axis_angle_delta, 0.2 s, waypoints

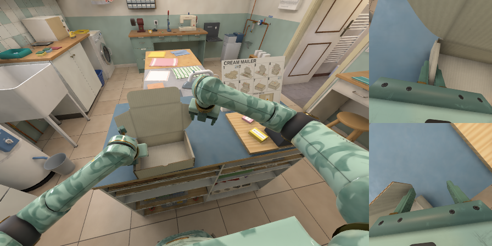R 516 -176 135, 32 -14 -94, -49 -87 -4, 79. L 466 129 34, 49 3 -87, 2 -100 -2, 9. Base. Head -12 46. Camera 142 -16 525, 68 -14 -72, -20 -98 0

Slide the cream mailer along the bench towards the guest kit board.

right position: 3.4 -3.3 0.1; rotation: 0.15 0.24 -0.96 15.1
left position: 2.2 1.0 0.1; rotation: -0.25 -0.46 -0.85 1.3; gripper: 0.6
base: 0.0 0.0 0.0
